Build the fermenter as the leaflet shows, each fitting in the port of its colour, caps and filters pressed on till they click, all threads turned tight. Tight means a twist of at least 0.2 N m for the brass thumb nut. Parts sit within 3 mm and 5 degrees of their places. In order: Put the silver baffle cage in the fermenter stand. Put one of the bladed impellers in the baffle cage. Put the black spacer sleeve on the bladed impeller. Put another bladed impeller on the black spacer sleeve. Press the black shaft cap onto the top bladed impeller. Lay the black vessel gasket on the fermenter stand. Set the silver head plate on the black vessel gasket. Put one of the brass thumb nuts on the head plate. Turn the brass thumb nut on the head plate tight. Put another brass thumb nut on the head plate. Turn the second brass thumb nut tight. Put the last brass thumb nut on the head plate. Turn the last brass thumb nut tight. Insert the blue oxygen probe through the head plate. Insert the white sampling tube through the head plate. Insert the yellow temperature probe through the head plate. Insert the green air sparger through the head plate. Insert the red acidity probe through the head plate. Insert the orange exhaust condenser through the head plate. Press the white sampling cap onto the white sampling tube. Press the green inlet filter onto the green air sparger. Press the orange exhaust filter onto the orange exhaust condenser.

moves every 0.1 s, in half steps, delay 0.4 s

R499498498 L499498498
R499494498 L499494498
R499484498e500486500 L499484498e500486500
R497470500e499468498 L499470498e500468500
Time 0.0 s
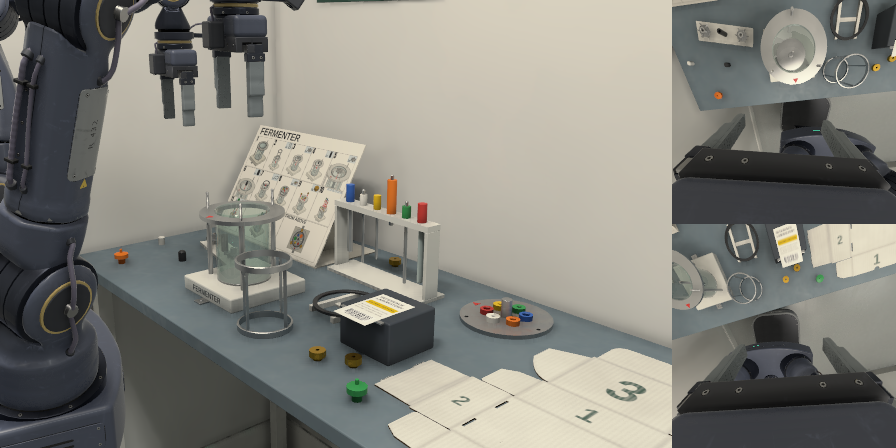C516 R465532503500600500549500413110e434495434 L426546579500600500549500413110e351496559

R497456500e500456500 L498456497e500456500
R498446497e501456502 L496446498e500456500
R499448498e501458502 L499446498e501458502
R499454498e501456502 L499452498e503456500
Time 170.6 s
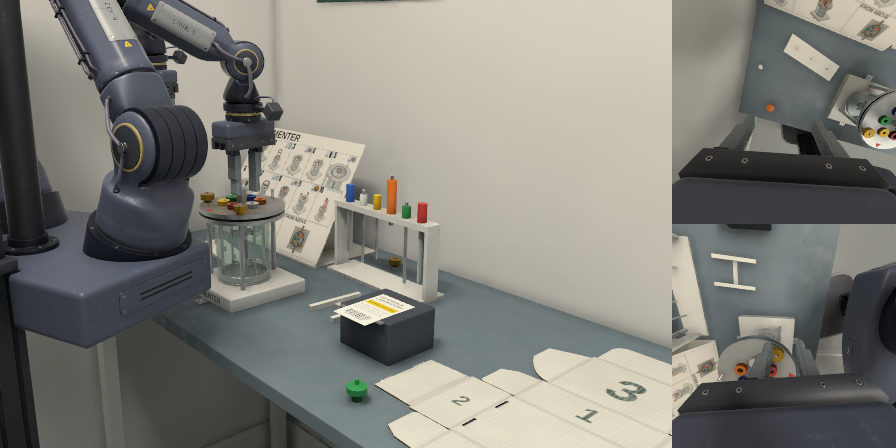C516 R459575561500600500436500423032e395478539 L399559642500600500580500440082e347468592

R523470447500462500500
R523470447500462500500e515486455
R523470447499462498500
R522470448499462498500
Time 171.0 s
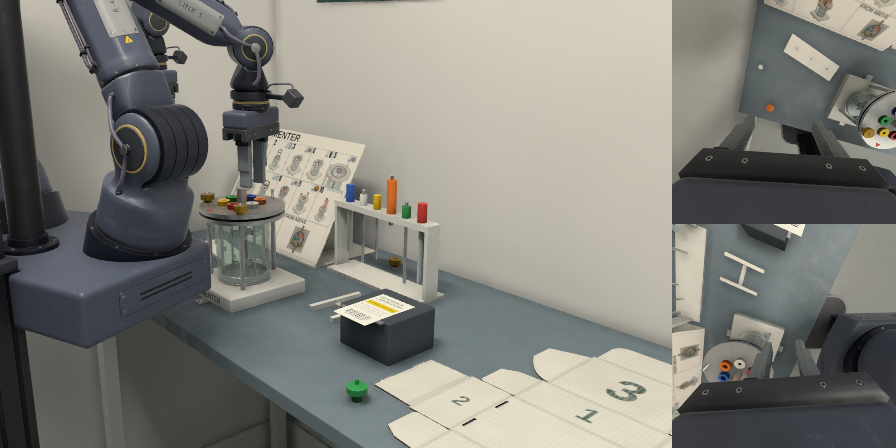C516 R464569550500600500460500408032e400470528 L399559642500600500580500440082e347468592

R522472452499462498500
R524476461498462501500
R525478473498462501500
R526480481499462498500
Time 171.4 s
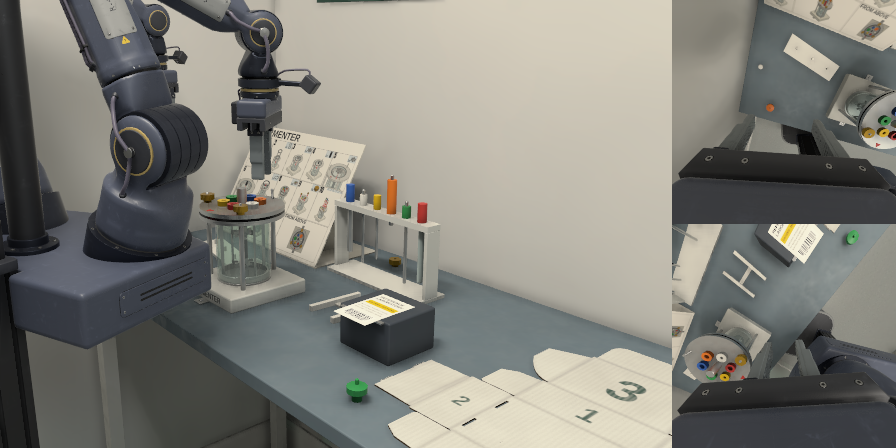C516 R469563539500600501487501401032e403467518 L399559642500600500580500440082e347469592

R526482491499462498500e525492480
R527486500500462500500e534490483
R529490514500462500500
R530494525500462500500
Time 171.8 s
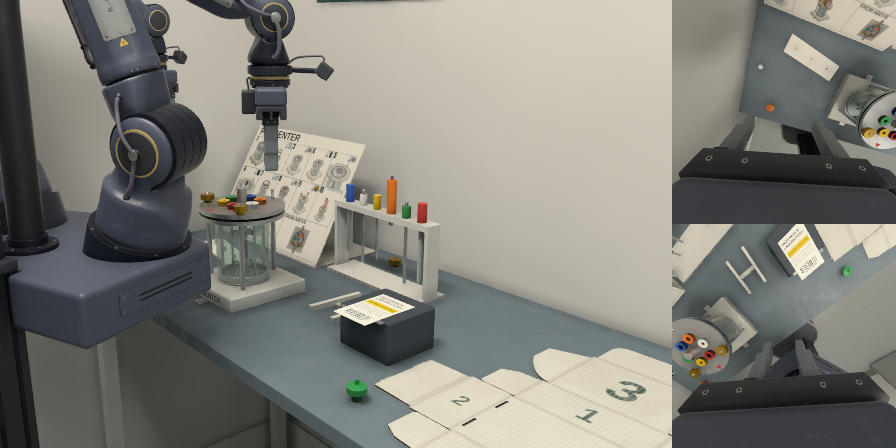C516 R474558531499600500515500401032e407465509 L399559642500600500580500440082e347468592

R531498540500462500500
R531502551502462499500
R532504558502462499500
R532504563500462500500e598498487
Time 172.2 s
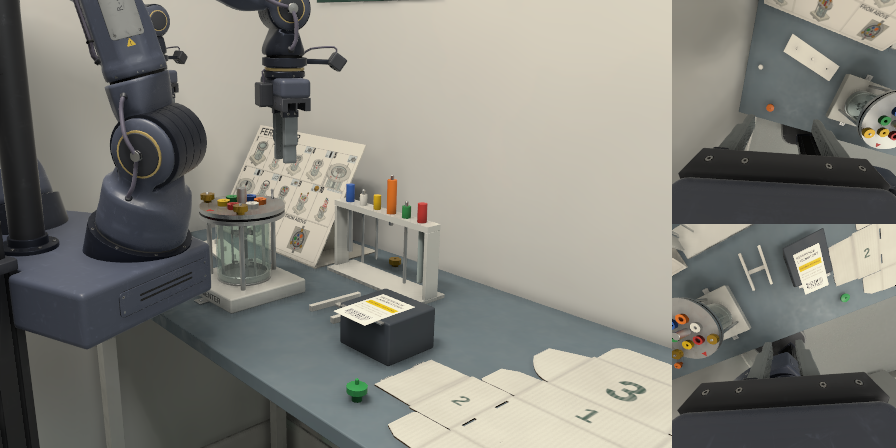C516 R480555531500600500542500409032e414463505 L399559642500600500580500440082e347469592

R532506563500464500500
R527506555500470500500
R524504551502470499503
R527502552502470499500e669562444
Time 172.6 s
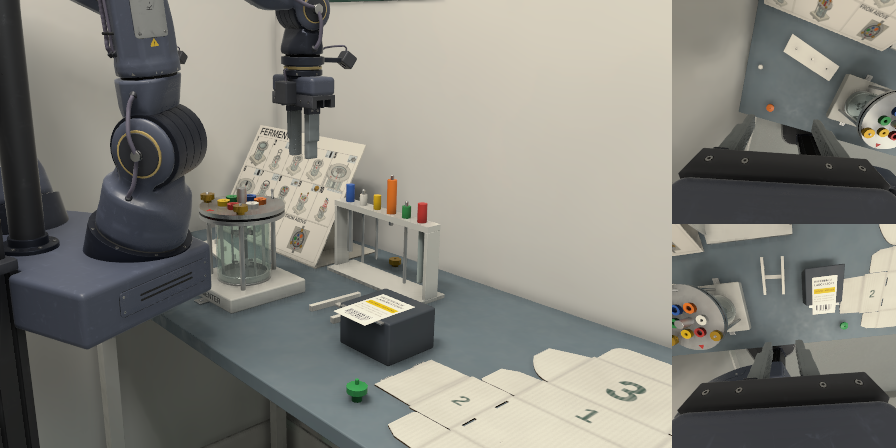C516 R486555542500600500566500425032e431461500 L399559642500600500580500440082e347469592

R532504558502466499500e662576473
R531508568502462499500e639576512
R531508568500462500500e608568534
R530506567500462500500e586560545
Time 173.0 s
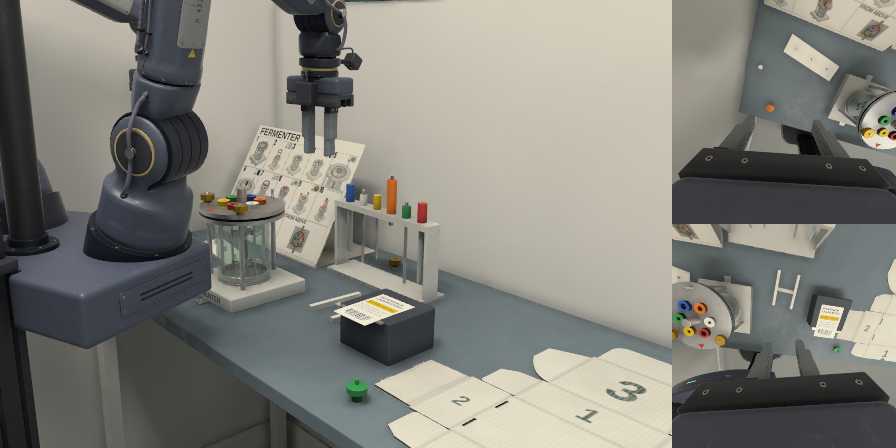C516 R493557554499600499582500443032e457464493 L399559642500600500580500440082e347468592

R530506567500462500500e571556552
R530506567502462499500e560554558
R532506566502462499500
R532506566502462499500
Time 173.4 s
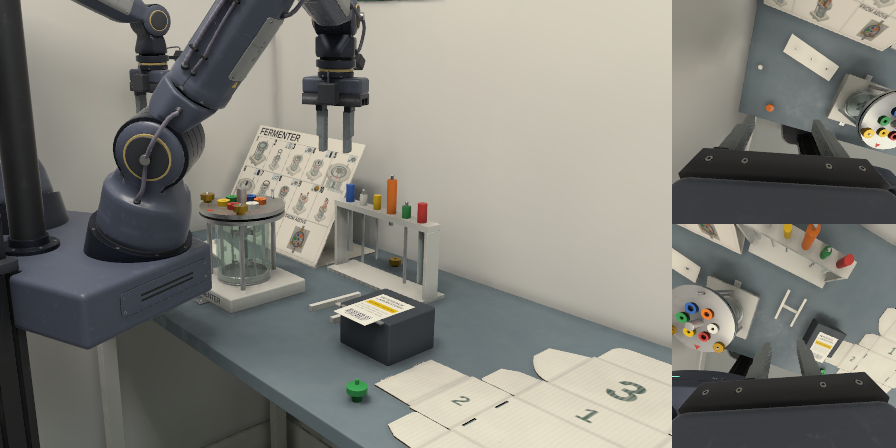C516 R500558568499600500594500466035e486480493 L400559642500600500580500440082e347469592

R533506567500460497500
R532506566500462497500
R531504568500462500500
R532504566500462500500e517548569
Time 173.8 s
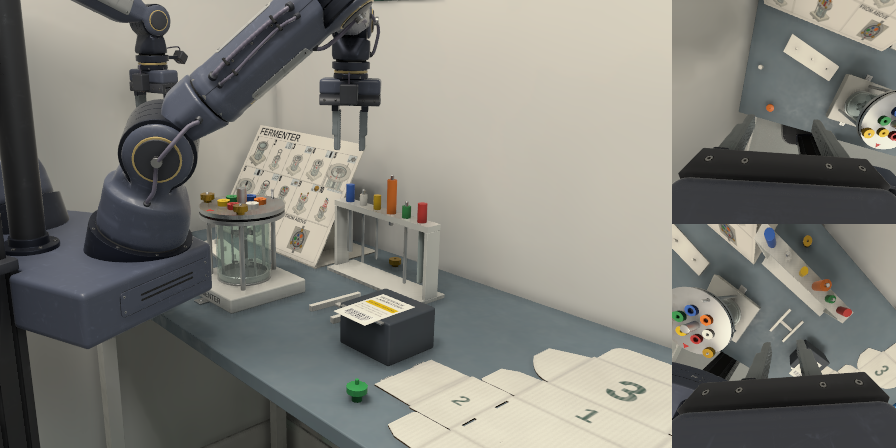C516 R507559582499600500600501493035e499491505 L399559642500600500580500440082e347468592

R532506566502462499500e511548571
R532506566502462499500e502542572
R530504567502462499500e494540578
R526504558502468499500
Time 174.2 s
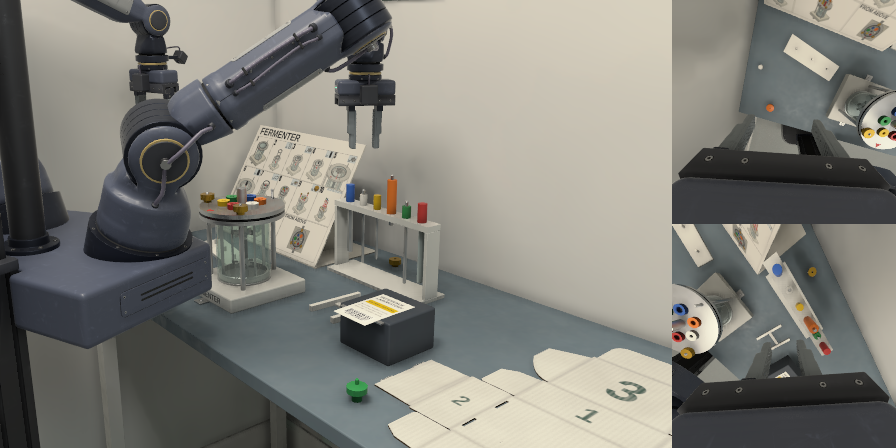C516 R514561596500600499598501521035e505500519 L399559642500600500580500440082e347468592

R520504542502476499500
R514500530502482499500
R508500519500488497500
R504500509499494498500
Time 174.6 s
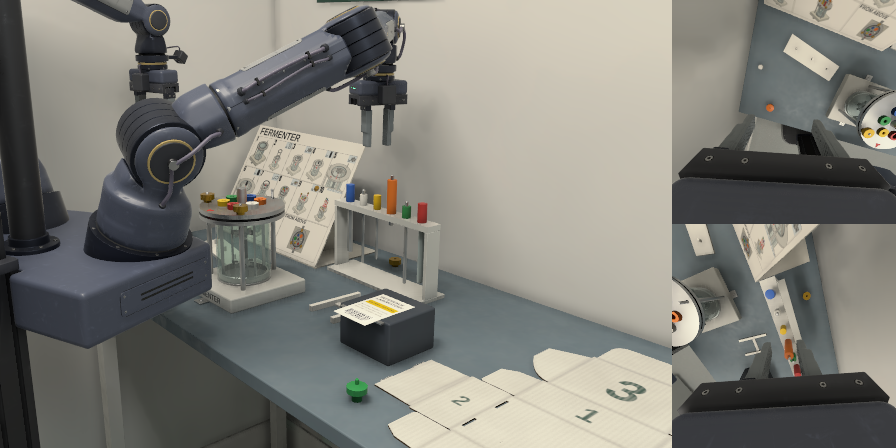C516 R521562611499600500588501548035e506509534 L399559642500600500580500440082e347468592

R501500502500498500500
hold
hold
R498488501
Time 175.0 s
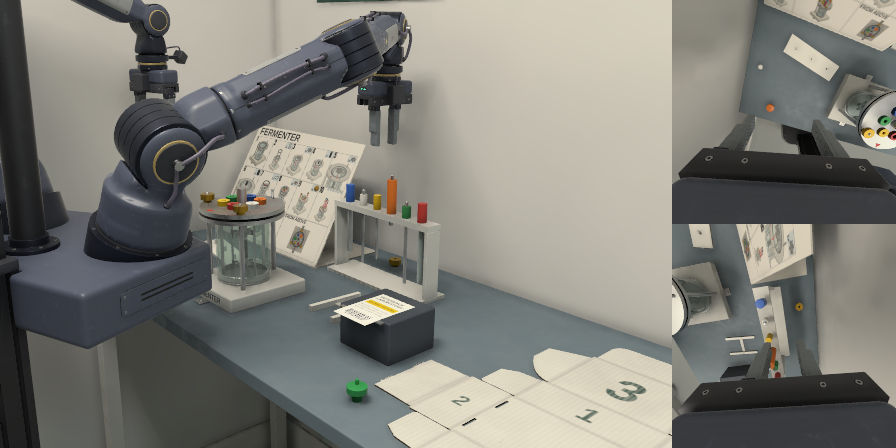C516 R525563618500600500580500560035e504513543 L399559642500600500580500440082e347468592

R500486503
R505516507
R510556510
R512588514
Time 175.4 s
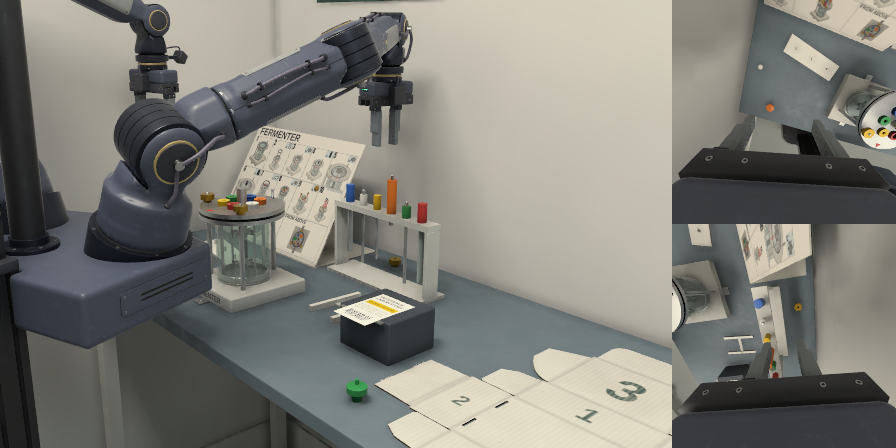C516 R525563619500600500580500561035e503513544 L399559642500600500580500440082e347468592

R514602517e510558517
R514608517e509566520
R513608518
R513606518
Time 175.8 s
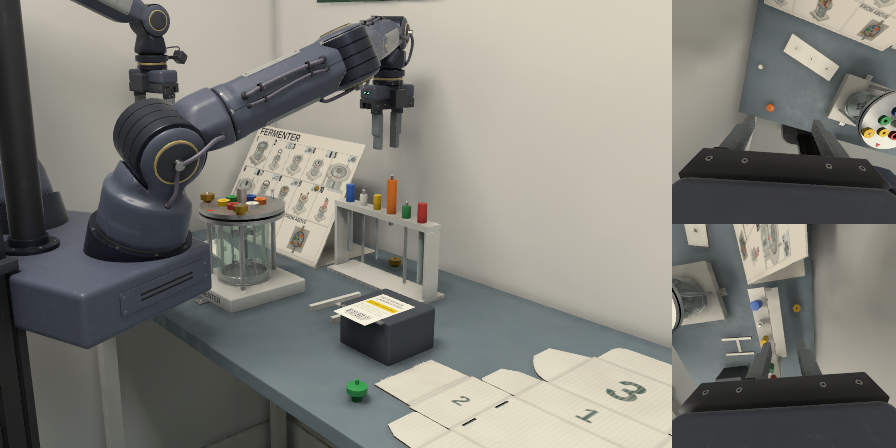C516 R526567620500600500580500561035e503516546 L399559642500600500580500440082e347468592

R514606517
R514604517
R512602516
R508578511
